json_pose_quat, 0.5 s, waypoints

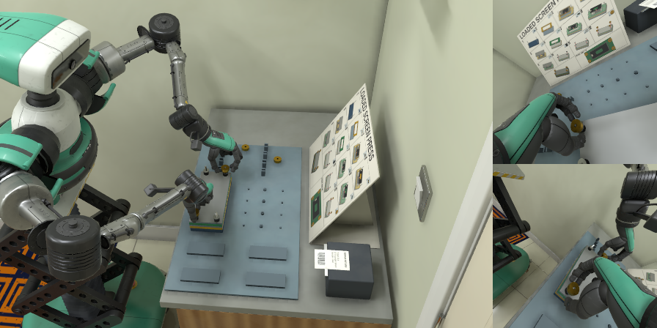R 420 -37 80, 0 -1 -100, -14 99 -1, 30, tips 15 25 125, 23 70 126, 6 70 126, -10 40 66, -21 39 60. L 479 153 80, 0 -1 -100, -95 -32 0, 30, tips 15 -24 124, 24 -69 125, 7 -69 125, -10 -40 66, -21 -39 60. Base. Camera 680 -966 1080, -9 75 -66, 99 10 -2
{"right": {"position": [0.420, -0.037, 0.080], "rotation": [0.002, 0.069, -0.998, 0.005], "gripper": 0.030, "thumb": [0.015, 0.025, 0.125], "index": [0.023, 0.070, 0.126], "middle": [0.006, 0.070, 0.126], "ring": [-0.010, 0.040, 0.066], "little": [-0.021, 0.039, 0.060]}, "left": {"position": [0.479, 0.153, 0.080], "rotation": [0.003, 0.811, -0.584, 0.002], "gripper": 0.030, "thumb": [0.015, -0.024, 0.124], "index": [0.024, -0.069, 0.125], "middle": [0.007, -0.069, 0.125], "ring": [-0.010, -0.040, 0.066], "little": [-0.021, -0.039, 0.060]}, "base": [0.000, 0.000, 0.000]}

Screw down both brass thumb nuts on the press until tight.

{"right": {"position": [0.421, -0.036, 0.080], "rotation": [0.002, 0.497, -0.868, -0.001], "index": [0.024, 0.070, 0.126], "little": [-0.021, 0.039, 0.059]}, "left": {"position": [0.480, 0.153, 0.080], "rotation": [-0.002, 0.984, -0.180, -0.002], "gripper": 0.031, "middle": [0.007, -0.070, 0.125], "little": [-0.022, -0.039, 0.059]}, "base": [0.000, 0.000, -0.001]}
